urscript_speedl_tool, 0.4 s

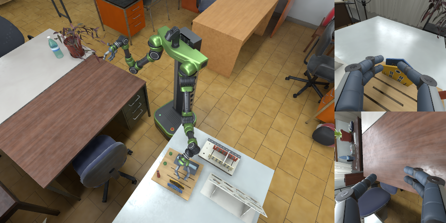R -585 1229 1413, -61 71 -36, 36 65 67, 60, tips 0 -39 145, 12 38 146, -12 38 146. L 98 1465 371, -10 48 -87, -99 -2 10, 29, tips 0 24 145, 12 -23 147, -12 -22 147. Base. Camera 2386, -1 84 55, 100 1 0

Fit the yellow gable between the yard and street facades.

speedl(in_tool([0.001, 0.000, 0.000, 0.00, 0.00, 0.00]), a=5) # right
rq_move(134) # right
set_thumb([0.000, 0.000, 0.000]) # right
set_index([0.000, 0.000, 0.000]) # right
set_middle([0.000, 0.000, 0.000]) # right
speedl(in_tool([-0.019, 0.037, 0.006, 0.54, 0.02, -0.41]), a=5) # left
rq_move(196) # left
set_thumb([0.000, 0.000, 0.000]) # left
set_index([0.000, 0.000, 0.000]) # left
set_middle([0.000, 0.000, 0.000]) # left
set_base([0.000, 0.000, 0.000])
